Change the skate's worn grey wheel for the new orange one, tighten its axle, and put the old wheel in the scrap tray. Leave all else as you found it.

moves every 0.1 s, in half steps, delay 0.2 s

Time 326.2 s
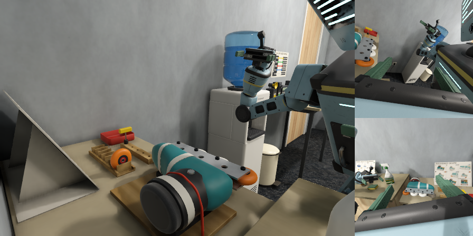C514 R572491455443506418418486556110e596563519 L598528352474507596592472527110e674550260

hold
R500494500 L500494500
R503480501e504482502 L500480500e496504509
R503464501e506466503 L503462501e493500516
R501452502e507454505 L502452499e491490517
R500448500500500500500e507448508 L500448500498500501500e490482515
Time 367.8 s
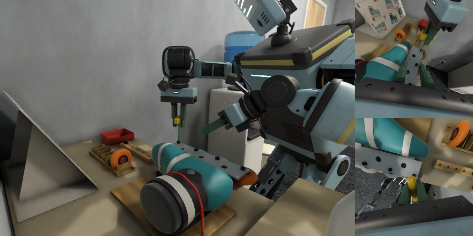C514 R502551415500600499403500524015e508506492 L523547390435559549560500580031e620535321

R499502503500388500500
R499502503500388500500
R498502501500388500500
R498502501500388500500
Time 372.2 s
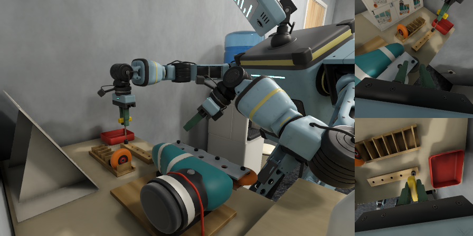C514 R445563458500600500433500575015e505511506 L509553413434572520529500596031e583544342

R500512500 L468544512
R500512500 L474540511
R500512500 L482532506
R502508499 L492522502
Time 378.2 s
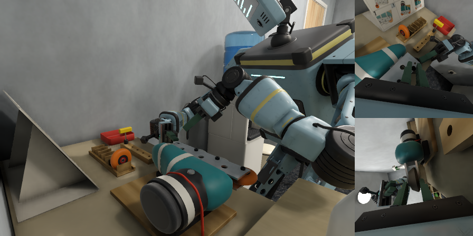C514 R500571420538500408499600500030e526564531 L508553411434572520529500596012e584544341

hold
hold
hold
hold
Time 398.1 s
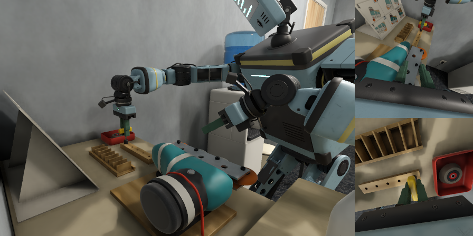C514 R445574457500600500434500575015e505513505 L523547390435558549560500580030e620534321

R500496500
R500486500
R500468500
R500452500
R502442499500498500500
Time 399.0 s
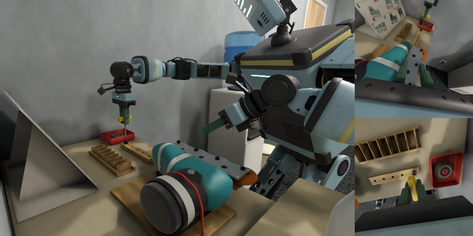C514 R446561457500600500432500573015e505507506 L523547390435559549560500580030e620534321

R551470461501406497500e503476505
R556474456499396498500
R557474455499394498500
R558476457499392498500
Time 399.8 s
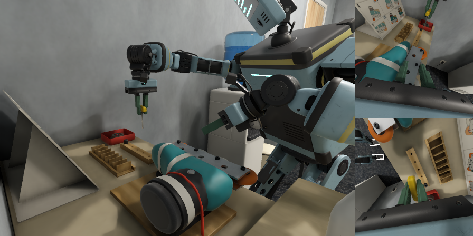C514 R468546440500600500419500441015e506499507 L523547390435559549560500580030e620534321

R563488452500394500500
R565498449499394498500
R570508446501396497500
R572514445499398498500
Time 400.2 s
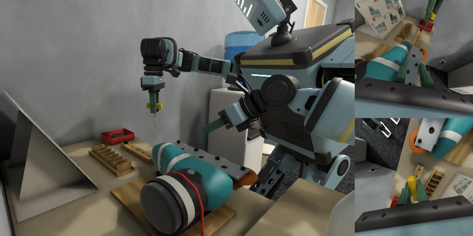C514 R480542431499600500476500403015e506497503 L523547390435559549560500580030e620534321

R571518447499404498500
R560516456500420500500e509500467
R542510469500444500500e508496477
R524504482499468498500e504504486
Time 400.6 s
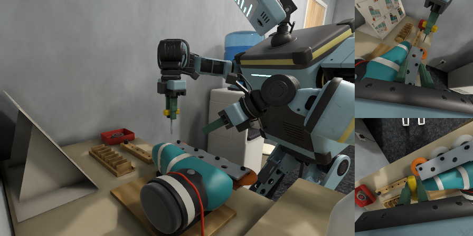C514 R497546419500600500557500418015e508499495 L523547389435559549560500580030e620534321

R508502493499486498500
hold
hold
hold
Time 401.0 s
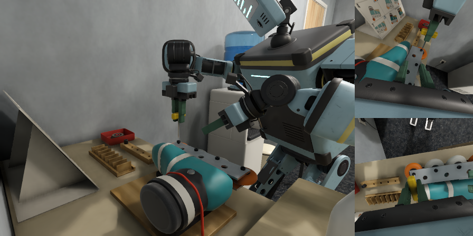C514 R502547415500600500573500432015e509500491 L523547390435559549560500580030e620535321

R500504500
R500510500
R500512500
R500510500
R500510500
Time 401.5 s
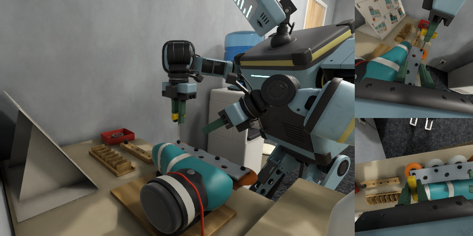C514 R502548415500600500573500432015e509500491 L523547390435559549560500580030e620534321

R500510500
R500510500
R500510500
hold
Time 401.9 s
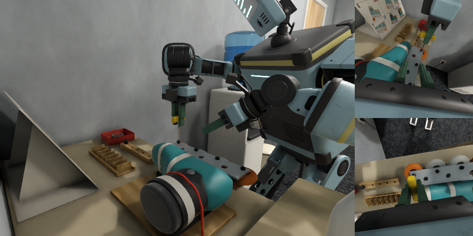C514 R502550415501600500573500432015e509501491 L523547389435559549560500580030e620534321

hold
R498504501501524502500
R498504501501552502500
R498504501501580502500
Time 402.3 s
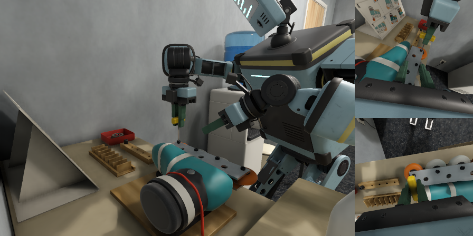C514 R502550415500600500573500432015e509502492 L523547390435559549560500580030e620534321

R498504501501604502500
R498504501501616502500
R498504501501618502500
R498504501501618502500
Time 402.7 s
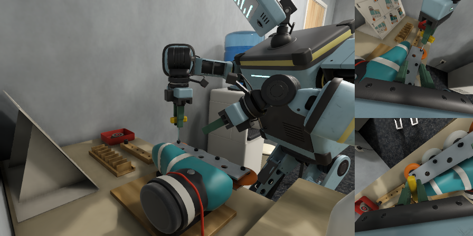C514 R502551415500600500536500407015e509501492 L523547390435559549560500580030e620534321

R498504501501618502500e501492502
R498504501501618502500
R498504501501618502500
R498504501501618502500
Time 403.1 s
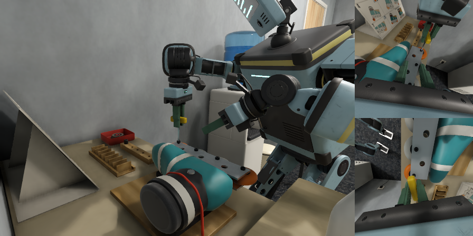C514 R502551415500600500442500419015e509500492 L523547390435559549560500580030e620534321

R498504501501618502500
R498504501501618502500e501490502
R498504501501618502500
R498504501501616502500
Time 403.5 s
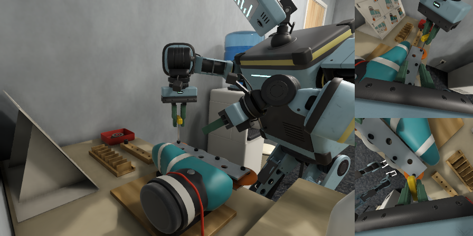C514 R502551415500600500401500483015e509499492 L523547390435559549560500580030e620534321

R498504501501616502500
R498504501501618502500
R498504501501618502500e502488499
R498504501501618502500
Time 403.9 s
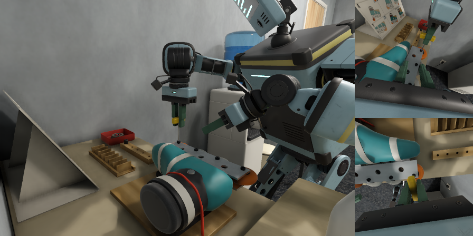C514 R502551415500600500432501573015e509497492 L523547390435559549560500580030e620534321

R500504500503618501500
R498504501503618501500
R498504501501616502500
R498506501501616502500
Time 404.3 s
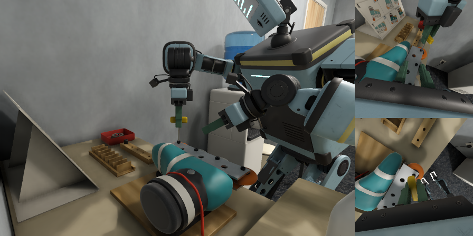C514 R502551415500600499502501600015e510495492 L523547390435559549560500580030e620534321

R498506501501610502500e502486496
R498506501503570501500
hold
hold
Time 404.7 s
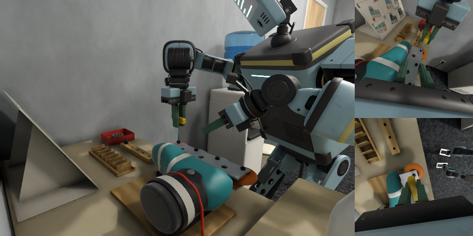C514 R502551415500600499583500555015e510492492 L523547390435559549560500580030e620534321

R498504501500500500500
R498504501500496500500
R500496500501472502500
R500488500501440502500
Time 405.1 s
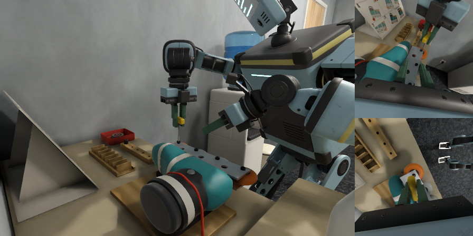C514 R502551415500600500589500546015e510492492 L523547389435559549560500580030e620534321

R500488500500410500500
R500496500500392500500
R500500500500384500500
R500500500499380498500
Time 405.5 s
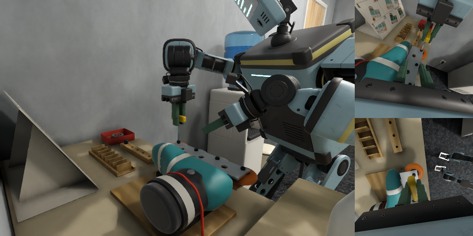C514 R502549415500600500571500571015e510492492 L523547389435559549560500580030e620534321

R500500500499380498500
R501500502500382500500
R501500502500384500500
R498500501499386498500e499502498
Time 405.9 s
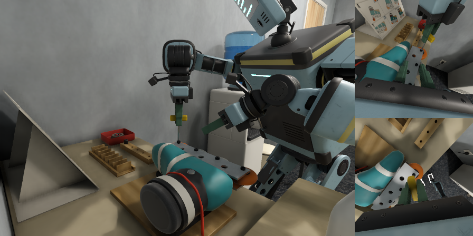C514 R502549415500600500480500598015e510495492 L523547389435559549560500580030e620534321

R500500500499388498500
R500498500499386498500
R500500500500386500500
R500500500500388500500
